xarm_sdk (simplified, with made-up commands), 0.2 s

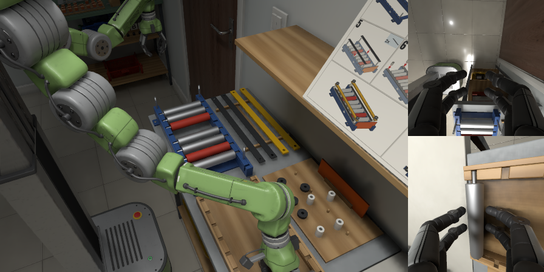R 437 -643 38, 0 -39 -92, 1 92 -39, 35, tips 18 -26 146, 18 26 147, -18 26 147, -18 -26 146. L 442 420 170, 0 0 -100, 100 0 0, 33, tips 18 25 147, 18 -25 147, -18 -25 147, -18 25 147. Base. Camera 190 -835 799, 25 69 -68, 92 -39 -5
right.set_servo_cartesian([437.5, -643.4, 37.5, -157.0, 0.0, 179.6])
right.set_gripper_position(239)
right.move_thumb(18.3, -25.7, 146.5)
right.move_index(18.4, 25.8, 146.6)
right.move_middle(-18.4, 26.0, 146.7)
right.move_ring(-18.4, -25.7, 146.4)
left.set_servo_cartesian([442.3, 419.8, 170.5, -180.0, -0.1, 90.0])
left.set_gripper_position(223)
left.move_thumb(18.4, 24.5, 146.5)
left.move_index(18.4, -24.5, 146.9)
left.move_middle(-18.4, -24.5, 146.9)
left.move_ring(-18.4, 24.5, 146.9)
base.move(0.0, 0.0, 0.0)

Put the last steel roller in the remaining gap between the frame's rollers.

right.set_servo_cartesian([437.6, -643.6, 37.4, -156.9, 0.0, 179.6])
right.set_gripper_position(173)
right.move_thumb(18.3, -20.4, 146.5)
right.move_index(18.4, 20.6, 146.6)
right.move_middle(-18.4, 20.8, 146.7)
right.move_ring(-18.4, -19.1, 146.4)
left.set_servo_cartesian([442.3, 419.7, 170.5, -180.0, 0.0, 90.0])
left.move_index(18.4, -24.2, 146.9)
left.move_middle(-18.4, -24.2, 146.9)
left.move_ring(-18.4, 24.2, 146.9)
